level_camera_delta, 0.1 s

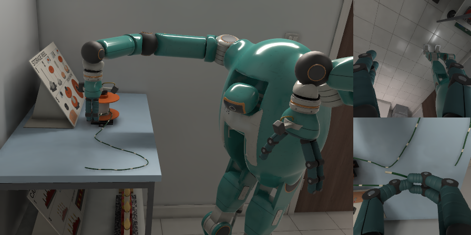R -248 446 1024, 0 100 1, 12 1 -99, 0, tips 0 -7 130, 12 0 130, -12 1 131. L 289 363 641, -1 100 -1, -53 0 85, 126, tips 0 75 145, 12 -74 147, -12 -74 147. Base. Camera 554, 3 37 93, 100 -9 0

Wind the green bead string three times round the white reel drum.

R524496465499499500501t500516487i500489492m500487491 L500501498500500500500
